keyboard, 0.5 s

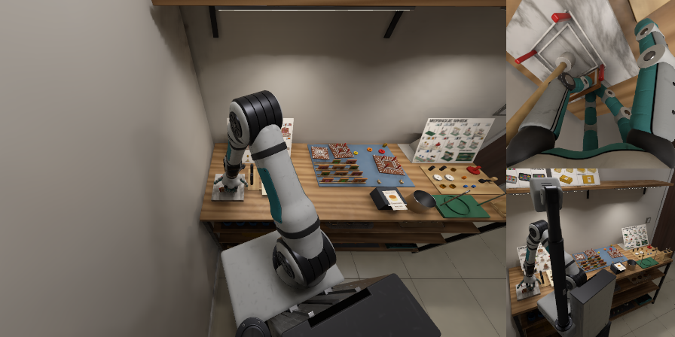R -125 831 509, -13 99 5, 0 5 -100, 3, tips 0 -10 146, 89 -29 145, 6 8 146, -5 7 147, -93 -31 144. Base. Camera 1761, 0 78 62, 100 0 0

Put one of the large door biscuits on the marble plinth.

> f7 l1 x3
